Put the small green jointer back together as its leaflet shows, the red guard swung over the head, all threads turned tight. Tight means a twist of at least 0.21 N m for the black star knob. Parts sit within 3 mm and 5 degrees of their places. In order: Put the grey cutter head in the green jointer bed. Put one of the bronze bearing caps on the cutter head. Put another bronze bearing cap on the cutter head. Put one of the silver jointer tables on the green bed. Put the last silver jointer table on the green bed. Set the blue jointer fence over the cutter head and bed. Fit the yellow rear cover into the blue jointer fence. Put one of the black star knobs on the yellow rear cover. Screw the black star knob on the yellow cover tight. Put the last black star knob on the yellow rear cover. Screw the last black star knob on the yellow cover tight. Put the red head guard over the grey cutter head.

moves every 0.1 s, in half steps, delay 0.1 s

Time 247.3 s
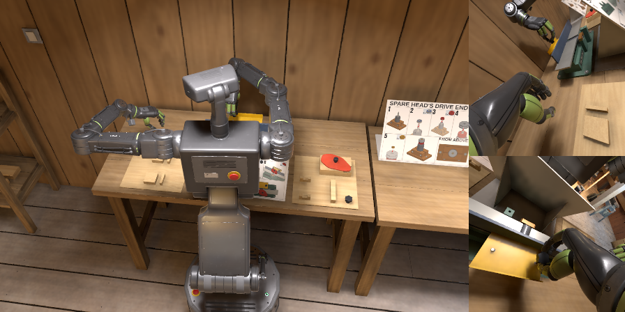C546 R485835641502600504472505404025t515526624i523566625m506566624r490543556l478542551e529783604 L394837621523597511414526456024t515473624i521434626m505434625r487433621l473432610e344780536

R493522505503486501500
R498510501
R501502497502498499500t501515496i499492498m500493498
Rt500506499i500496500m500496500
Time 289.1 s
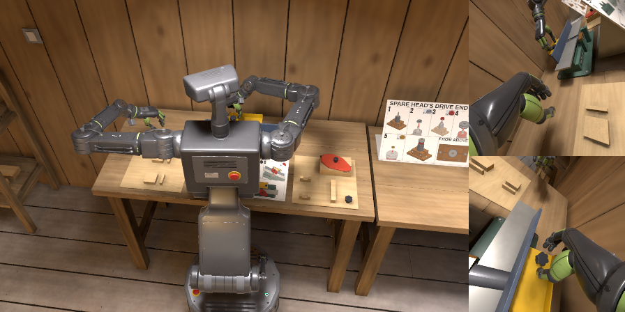C546 R484842642506600499403506524047t515516624i524578625m507578625r490540566l479539559e566780596 L394838621523597511414526456024t515473624i521434626m505434625r487433621l473432610e344780536

R504504499501408502500
R501508497500410500500
R501504497502418499500
R501502497502436499500
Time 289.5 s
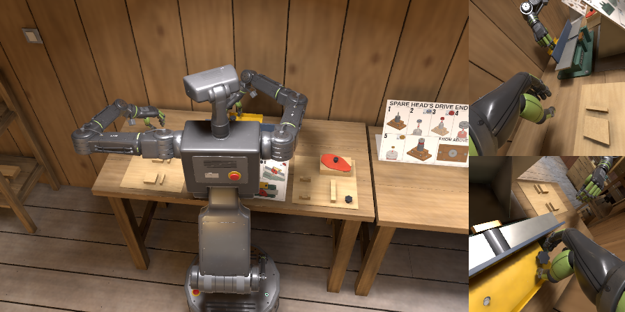C546 R484843642505600502409505458047t515516624i524578625m507578625r490540566l479539559e554792600 L394837621523597511414526456024t515473624i521434626m505434625r487433621l473432610e344780536

R503500497500458500500
R504498499500480500500
hold
hold
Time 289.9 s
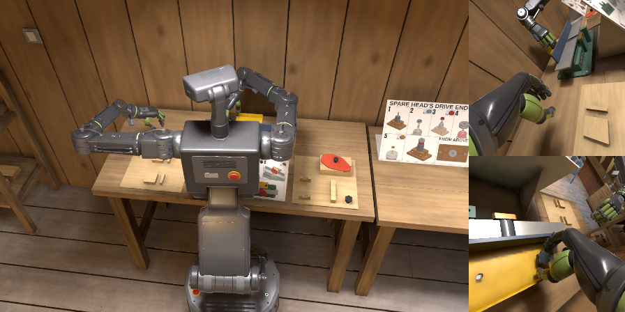C546 R484843642503600503424504435047t515516624i524578625m507578625r490540566l479539559e545792602 L394837621523597511414526456024t515473624i521434626m505434625r487433621l473432610e344780536

hold
Rt500505500i500495500m500496500
hold
Rt500505500i500495500m500496500
Rt500504500i500495500m500496500
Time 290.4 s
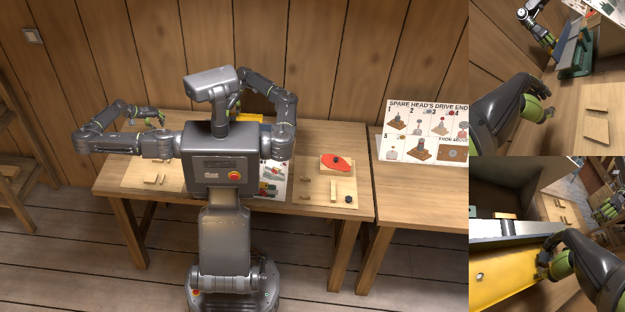C546 R484843643504600503424505436041t515519624i524574625m507575625r490540566l479539559e544792602 L394837621523597511414526456024t515473624i521434626m505434625r487433621l473432610e344780536

Rt500504500i500495500m500496500
Rt500504500i500495500m500496500
Rt500505500i500495500m500496500
Rt500505500i500499500m500496500
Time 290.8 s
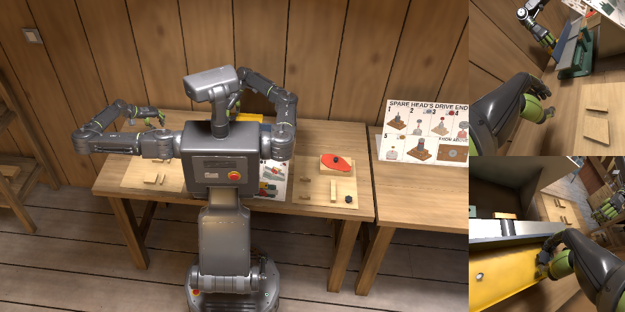C546 R484843642504600503424505436031t515523625i524569626m507570625r490540566l479539559e544792602 L394837621523597511414526456024t515473624i521434626m505434625r487433621l473432610e344780536

Rt500500499m500496501
Rt500502499i499497499m499500500
Rt501509498i499493499m499497499r500500499l500500499
Rt501515497i499491498m500495497r500500497l500500497
R503498497502508499500m500494498
R503498497502528499500r500500497
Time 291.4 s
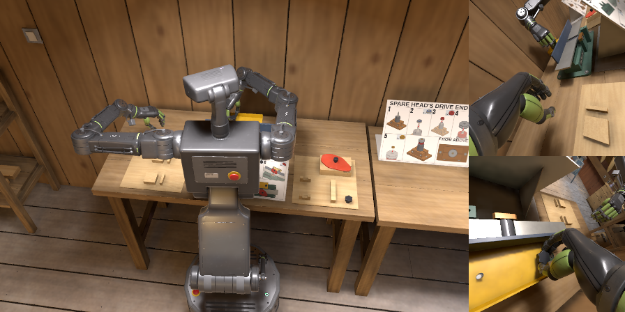C546 R484843642504600503424505436026t515526624i524568626m506567625r490540565l479539558e544792602 L394837621523597511414526456024t515473624i521434626m505434625r487433621l473432610e344780536

R503498497500552500500t502513497r500500497l501501498
R501498497500572500500t503513497l501501498e562504484
R501498497501582502500t504515496i498491498m500494498r500500497l500501498
R501498497501588502500t504517496i498490498m500493498r500500497l500500498e566488478
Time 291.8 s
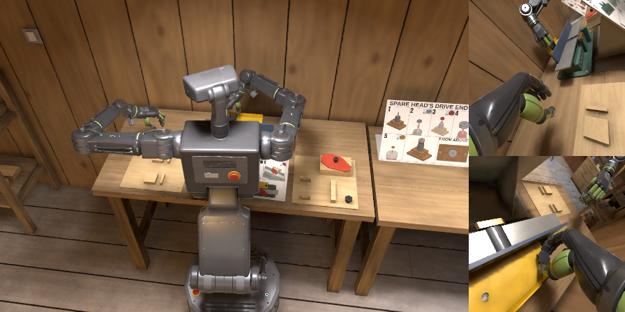C546 R484843642506600502406506467026t513526624i524567626m506567625r490540561l479540555e555793599 L394837621523597511414526456024t515473624i521434626m505434625r487433621l473432610e344780536

R501498496500590500500t504519495i498489497m500493497l500500498
R501498496500586500500r500501497l500500498
R501498496501580502500l500501498
R501496496501578502500e511488496
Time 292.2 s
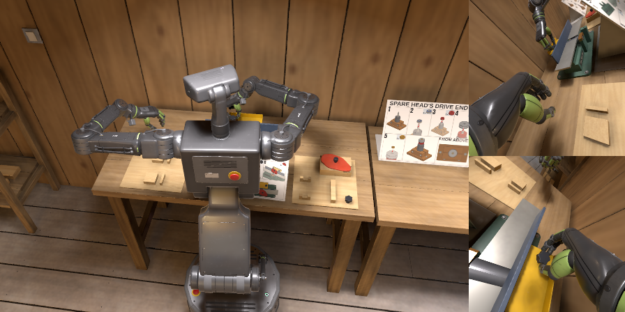C546 R484843642505600498408506539025t513526624i524567626m506566625r490540558l479541552e568788595 L394837621523597511414526456024t515473624i521434626m505434625r487433621l473432610e344780536

R501496496500580500500
R499496496500580500500t505519495r499502499
R499496496502586499500
R499496496501598497500
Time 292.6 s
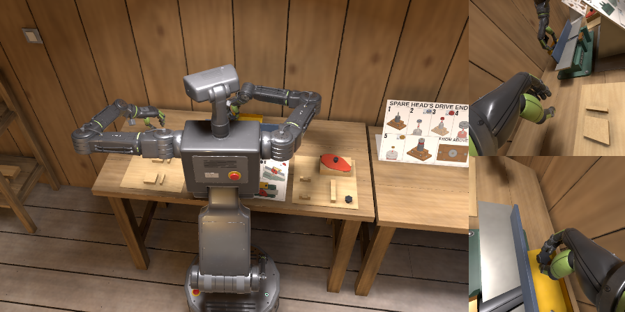C546 R484843642503600495441506580025t513526624i524567626m506567625r490541557l479541551e568787595 L394837621523597511414526456024t515473624i521434626m505434625r487433621l473432610e344780536

R497496497499606498500
R497496499500608500500e419508528
R497496499502610499500
R497494499501610497500e401508521
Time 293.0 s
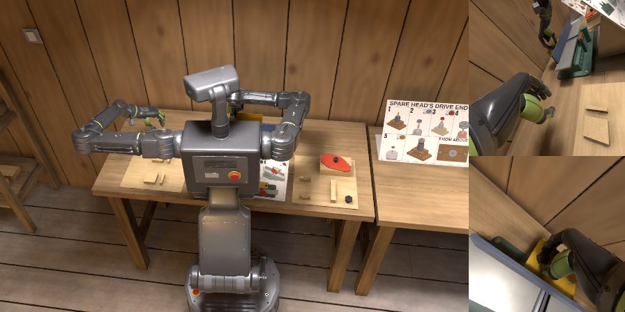C546 R484843642498600494514506599025t513526624i524567625m506567625r490542556l478541551e556789600 L394837621523597511414526456024t515473624i521434626m505434625r487433621l473432610e344780536

R497496499499608498500t507519495e402476519
R499496498499608498500e407446515
R499494498499606498500e407448508
R499494498499598498500
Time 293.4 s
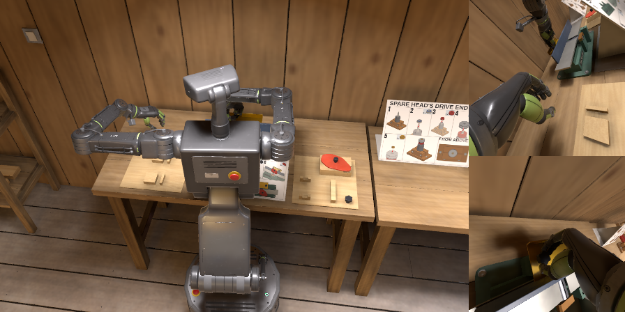C546 R484843642495600497582506556025t513527624i524567625m506567625r490542556l478541551e537785603 L394837621523597511414526456024t515473624i521434626m505434625r487433621l473432610e344780537

R500494500500584500500e439506497
R500496500500566500500
R500494500500546500500
R500494500500522500500
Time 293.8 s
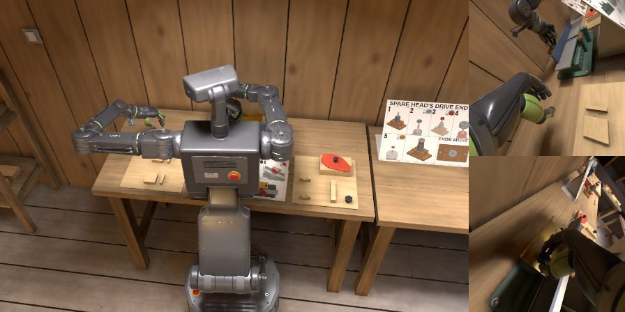C546 R484843642495600500600505496025t513527624i524567626m506568625r490542556l478541551e524784603 L394838621523597511414526456024t515473624i521434626m505434625r487433621l473432610e344780537

R500496500500506500500e490492497
Le501502502
hold
hold
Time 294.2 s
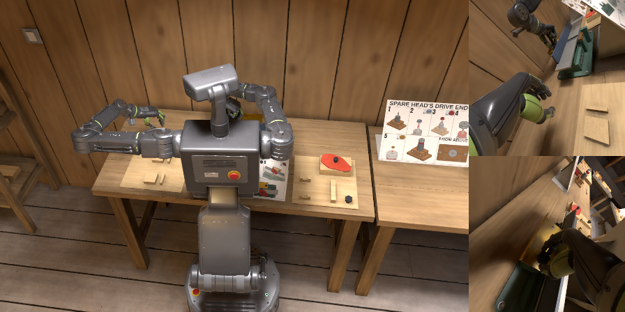C546 R484843642495600501599505486025t514527624i524567626m506568625r490542556l478541551e522784603 L394837621523597511414526456024t515473624i521434626m505434625r487433621l473432610e344779537

Rt504510498i499493499m500495499
R502496499500498500500t500501500i500499500m500499500
R502494499500494500500t500498500i500502500m500502500
R500494500498486501500t500496500i500504500m500504500
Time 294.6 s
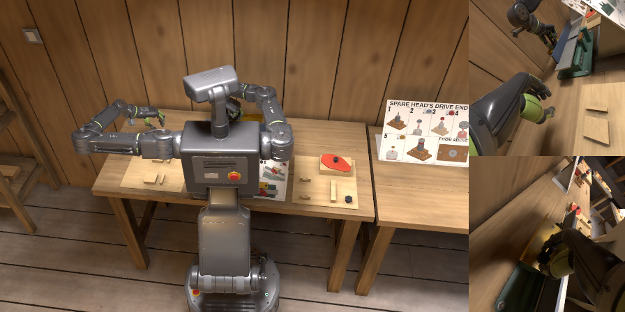C546 R484843642495600501599505487026t513527624i524568626m506568625r490542556l478541551e523785603 L394837621523597511414526456024t515473624i521434626m505434625r487433621l473432610e344780537

R502494499498472501500t501491500i500509500m500509500r500499502l500499502
R501494497500456500500t501490500i500509500m500511500r500499504e522484503
R501492496500434500500t501493500i500506499m500507500l500498505e533466503 Le501500502
R502490495500416500500t501497500m500501500r500499506l500499503e544452503
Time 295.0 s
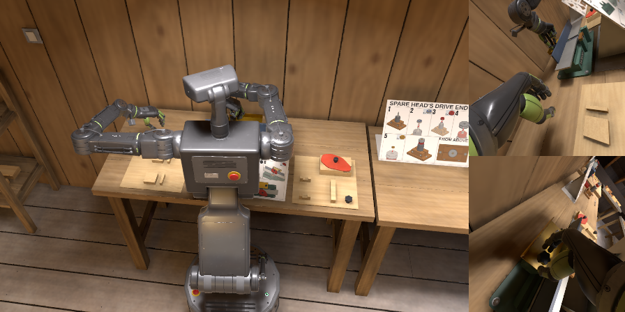C546 R483843643495600500600505508043t514519625i524576626m506577625r490541558l478541553e526783603 L394838621523597511414526456024t515473624i521434626m505434625r487433621l473432610e344781536

R504490499500404500500e555450499 Le501496504
R504496499500396500500r500499505l501500502e569474496
R503498497500394500500i500499500r500500502
R501494497500394500500r500500502
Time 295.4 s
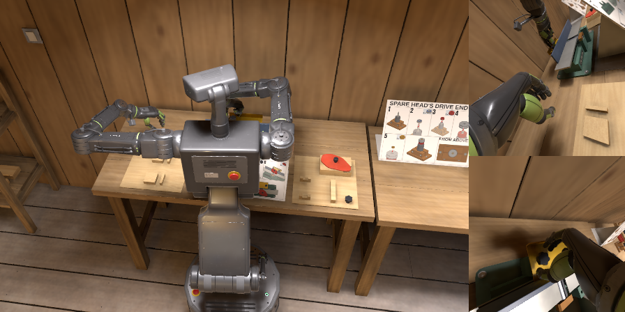C546 R483842642497600496570505571047t515516624i524578625m506578625r490540564l478540556e539774603 L394838621523597511414526456024t515473624i521434626m505434625r487433621l473432610e344780537

R503498497498394501500l500500502e583492482
R502500499498394501500
R502500499501396502500e568496477
R501500497501400502500
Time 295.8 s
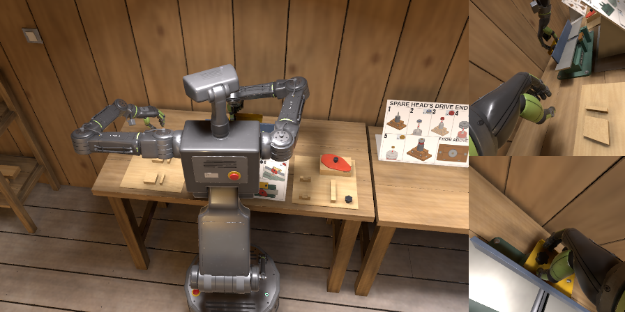C546 R484841642501600494496506600047t515516625i524577625m506578625r490540566l478539559e557772600 L394837621523597511414526456024t515473624i521434626m505434625r487433621l473432610e344779537

R502496499501412502500
R502496499499426503500
R502498499499432503500
R503498501501430502500
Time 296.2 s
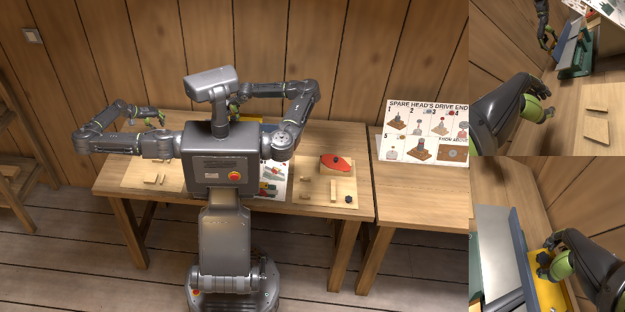C546 R484841642504600496434506575047t515516625i524577625m506578625r490540566l478539559e566773596 L394837621523597511414526456024t515473624i521434626m505434625r487433621l473432610e344780536

R502498499500430500500
R502498499500430500500e488558507
R501500497500424500500e476580509
R503504497500414500500e454584513
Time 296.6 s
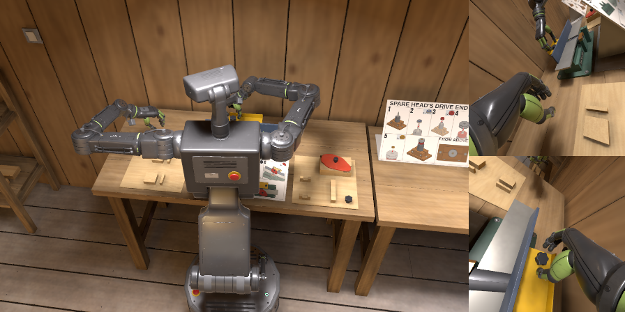C546 R484841642506600498405506531047t515516625i524577625m506578625r490540566l478539559e566780596 L394837621523597511414526456024t515473624i521434626m505434625r487433621l473432610e344780536

R504506499501408502500
R502506499501408502500
R501504497502418499500
R501502497502438499500
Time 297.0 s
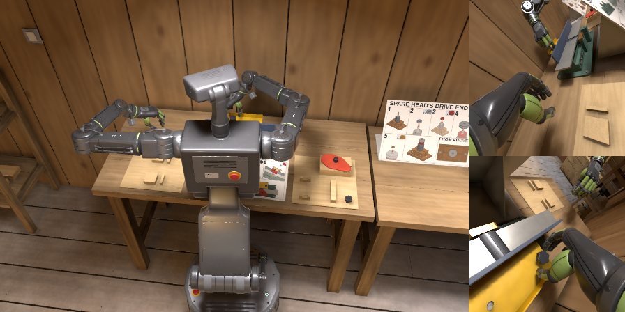C546 R484843643505600502406505465047t515516625i524577625m506578625r490540566l478539559e554793599 L394837621523597511414526456024t515473624i521434626m505434625r487433621l473432610e344780536

R501500497502458499500
R503500497500480500500
hold
hold
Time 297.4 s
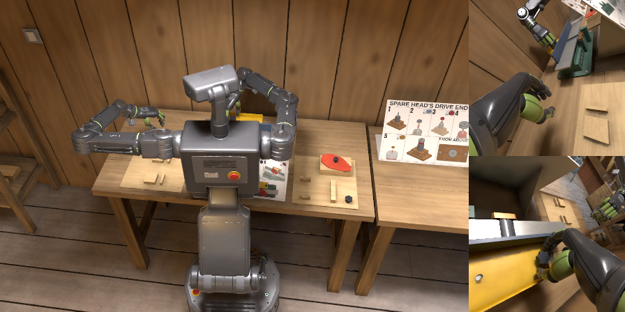C546 R484844642503600503423505436047t515516625i524577625m506578625r490540566l478539559e545792602 L394837621523597511414526456024t515473624i521434626m505434625r487433621l473432610e344780536

hold
Rt500505500i500495500m500495500
hold
Rt500505500i500495500m500495500
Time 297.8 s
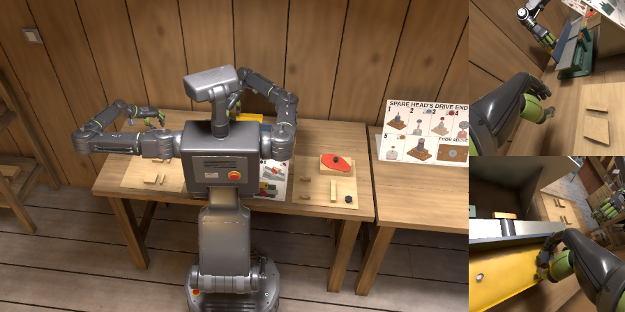C546 R484844642504600503423505436045t515516625i524577625m506577625r490540566l478539559e545792602 L394837621523597511414526456024t515473624i521434626m505434625r487433621l473432610e344780536

Rt500505500i500496500m500495500
Rt500504500i500496500m500495500
Rt500504500i500496500m500495500
Rt500505500i500496500m500495500
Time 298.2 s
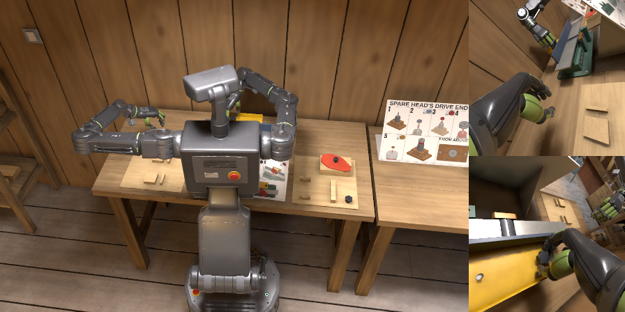C546 R484844642504600503423505436032t515523625i524570625m506570625r490540566l478539559e545792602 L394837621523597511414526456024t515473624i521434626m505434625r487433621l473432610e344780536

Rt500505500i499500500m500495500
Rt500501500m500498500
Rt501506498i499497499m500497498
Rt501512497i500493499m500495498r500500497l501500498
Ri500494499m500495498
R501496497500508500500t501513497i499494499m500494498r500500497l501501497
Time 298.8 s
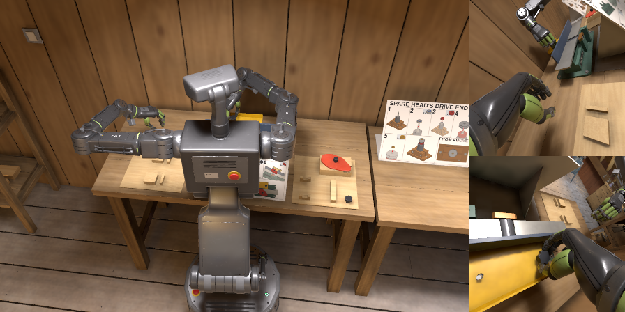C546 R484844642504600503423505436026t515526624i524568625m506567625r490540565l479539558e545792602 L394837621523597511414526456024t515473624i521434626m505434625r487433621l473432610e344780536

R501496497500528500500r500500497
R501498497502550499500l500500498e546500492
R501498497502570499500r500500497l500500498
R501496497500584500500
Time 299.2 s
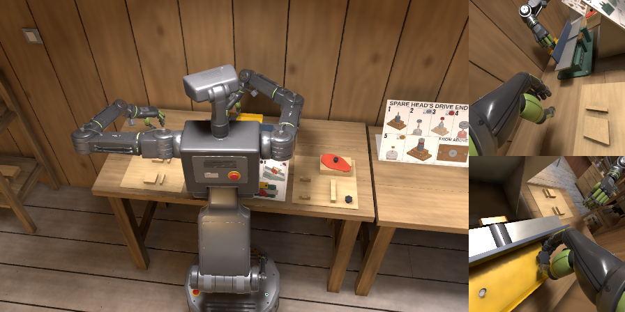C546 R484844643506600502409506460026t515526624i523568625m506566625r490540561l479540555e551793600 L394837621523597511414526456024t515473624i521434626m505434625r487433621l473432610e344780536

R501496497501588502500r500501497l500501498
R501496497501590502500l500501498e553480483
R501496497500586500500t502515496i500493498m500493497r500501497l500501498
R501496496500580500500t503517495m500492497l500501498
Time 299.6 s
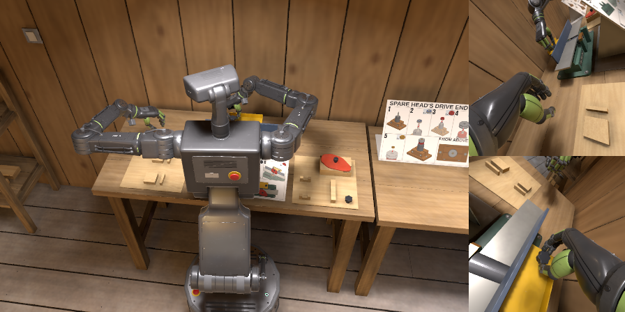C546 R484844643506600499403506525026t514526624i523568625m506566625r490541558l478541553e565791596 L394837621523597511414526456024t515473624i521434626m505434625r487433621l473432610e344780536

R501496496501580502500t503518495i499492498r500501498e511490496
R501496497499582503500t504518495m499491497
R501496497498584501500r500501499
R499496496500590500500t505518495r499501499
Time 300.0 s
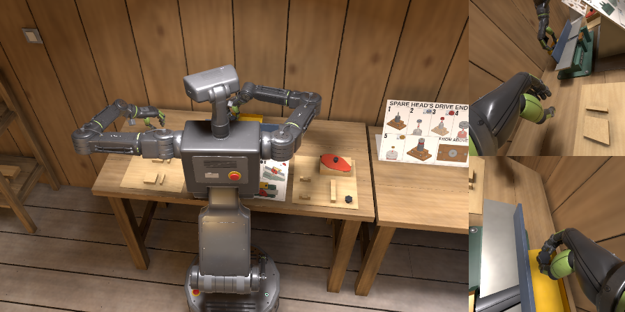C546 R484844642503600496435506576025t514527624i524567625m506566625r490542556l478542551e569788594 L394837621523597511414526456024t515473624i521434626m505434625r487433621l473432610e344780536

R499496498500600500500
R499496498500606500500
R499496498499610498500e419506528
R499496498499610498500
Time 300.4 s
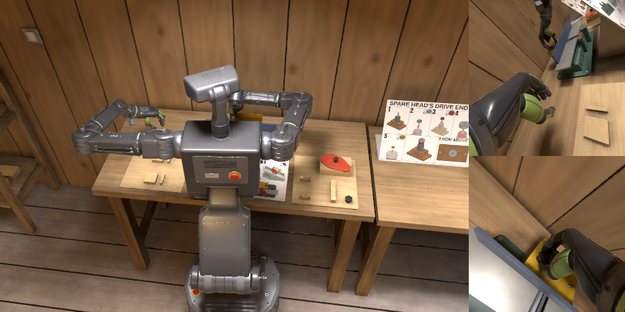C546 R484844642499600495505505600025t514526624i523567625m506566625r489543556l478542551e560790598 L394837621523597511414526456024t515473624i521434626m505434625r487433621l473432610e344780536

R499496498499610498500e403506520
R499496498499610498500e402476519
R499496498499610498500e401452515
R499496498499606498500e409452508
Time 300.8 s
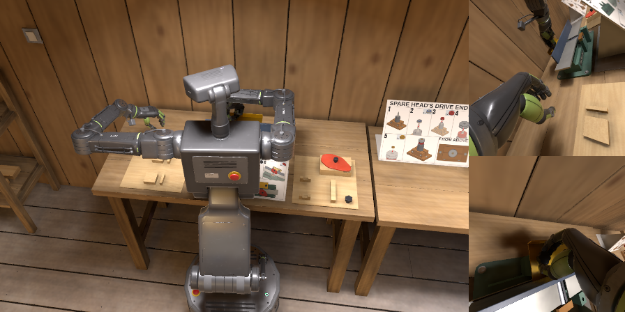C546 R484844642495600497577505563025t514526624i523567625m505566625r489543556l478542551e541789603 L394837621523597511414526456024t515473624i521434626m505434625r487433621l473432610e344780537

R499496498497598499500
R501496497498582501500e444508497
R501496497498566501500
R502496499500544500500e465502498
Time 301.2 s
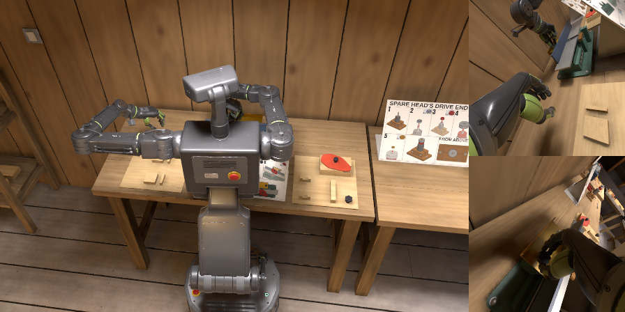C546 R484844642495600500600505501025t514527624i523568625m505566625r489543556l478542551e526784603 L394837621523597511414526456024t515473624i521434626m505434625r487433621l473432610e344780537

R502496499500520500500
hold
R502496499498502501500
hold
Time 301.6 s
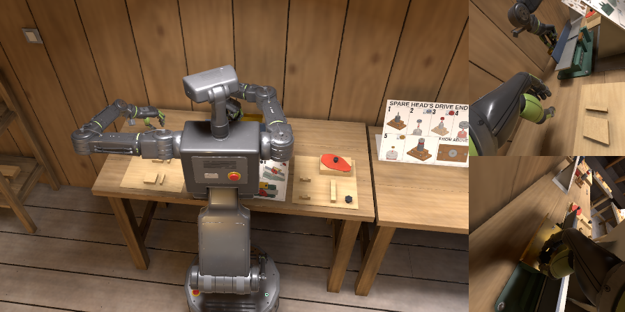C546 R484844642495600502599505487025t514527624i523568625m505566625r489543556l478542551e523785603 L394837620523597511414526456024t515473624i521434626m505434625r487433621l473432610e344780537

Rt506518495i499491498r500501500
Rt503509498i499495499m500495498
Rt499500500i500499500m500499500r500499500
R502496499498496501500t500498500i500502500m500502500r500499500
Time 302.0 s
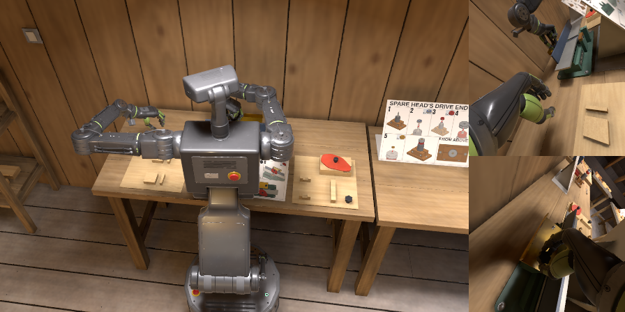C546 R484844642495600501599505486026t514527624i523568625m505567625r490543556l478542551e523785603 L394837621523597511414526456024t515473624i521434626m505434625r487433621l473432610e344780537

R501496497498490501500t500496500i500504500m500504500
R501496497498480501500t501490500i500511500m500511500r500499502l500499501
R501494496498466501500t501490500i500509500m501511499r500497503l500500503
R502492495500446500500t501493500i500505500m501507500r500499506l500499503
